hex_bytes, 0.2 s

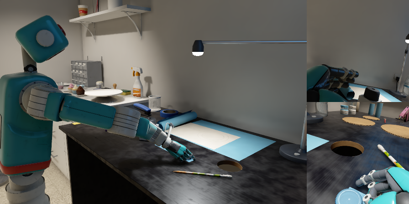R 126 382 800, 55 72 43, 63 -1 -78, 33, tips 10 1 82, 10 60 83, 4 29 49, -7 26 44, -14 26 40. L -311 246 984, 81 12 -58, -57 40 -72, 63, tips 10 8 81, 14 -69 82, 3 -70 83, -8 -70 80, -19 -69 68. Camera 393, 0 22 98, 100 0 0

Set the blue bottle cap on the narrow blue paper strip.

8008008008008008008C58008118018017CA7FF800800800800800800800800800800800800800800800000800800800800800800800800800800800800800800800
